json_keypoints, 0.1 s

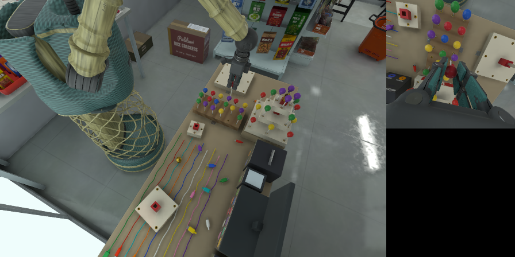R 726 -214 1044, -1 0 -100, 52 85 0, 23. Base. Camera 456 -845 1704, 6 51 -86, 100 -9 2
{"arm": {"points": [727.3, -214.0, 1164.2, 715.0, -232.6, 1044.2, 737.8, -195.6, 1044.1]}, "base": [0.0, 0.0, 0.000]}

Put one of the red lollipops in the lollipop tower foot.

{"arm": {"points": [730.3, -166.4, 1162.9, 719.0, -183.1, 1042.9, 739.9, -149.1, 1042.9]}, "base": [-0.1, 0.0, 0.000]}
